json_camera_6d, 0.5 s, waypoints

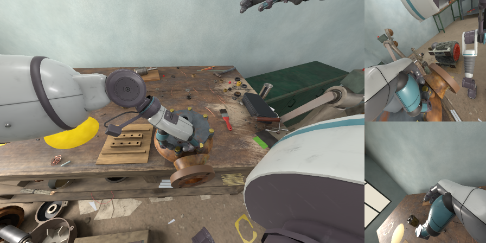R 280 -458 479, -88 48 8, -31 -69 65, 84, tips 21 6 153, 30 110 155, 6 110 155. L -12 95 423, 3 68 73, -99 -6 10, 14, tips 24 -34 133, 26 -83 135, 9 -55 92. Base. Head -38 48. Camera 556, 0 -67 -74
{"right": {"position": [0.280, -0.458, 0.479], "rotation": [-0.367, -0.542, -0.756, -0.315, -0.692, 0.649], "gripper": 0.084, "thumb": [0.021, 0.006, 0.153], "index": [0.030, 0.110, 0.155], "middle": [0.006, 0.110, 0.155]}, "left": {"position": [-0.012, 0.095, 0.423], "rotation": [-0.114, 0.732, -0.672, -0.993, -0.061, 0.102], "gripper": 0.014, "thumb": [0.024, -0.034, 0.133], "index": [0.026, -0.083, 0.135], "middle": [0.009, -0.055, 0.092]}, "base": [0.000, 0.000, 0.000], "head": [-0.670, 0.837]}

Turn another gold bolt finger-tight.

{"right": {"position": [0.280, -0.458, 0.480], "rotation": [-0.367, -0.542, -0.756, -0.315, -0.692, 0.649], "gripper": 0.084, "thumb": [0.021, 0.006, 0.153], "index": [0.030, 0.110, 0.155], "middle": [0.005, 0.111, 0.155]}, "left": {"position": [-0.012, 0.095, 0.423], "rotation": [-0.114, 0.732, -0.672, -0.993, -0.060, 0.102], "gripper": 0.005, "thumb": [0.024, -0.038, 0.133], "index": [0.027, -0.073, 0.135], "middle": [0.009, -0.054, 0.092]}, "base": [0.000, 0.000, 0.000], "head": [-0.670, 0.837]}
